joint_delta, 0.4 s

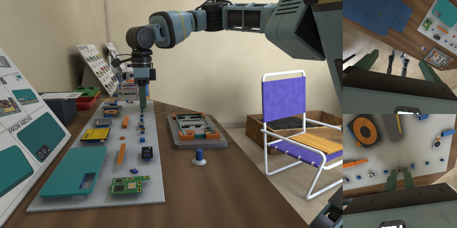R joints -29 107 48 94 97 -75 32, 485 -506 22, 0 0 -100, -26 -97 0, 19. L joints 140 19 -74 86 -75 112 -108, 500 73 284, 0 0 -100, 0 -100 0, 110. Torso joints 320. Base. Camera 669 261 226, -33 -90 -30, -94 35 -1

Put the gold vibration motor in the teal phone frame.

R500500500500500500500493 B500500500
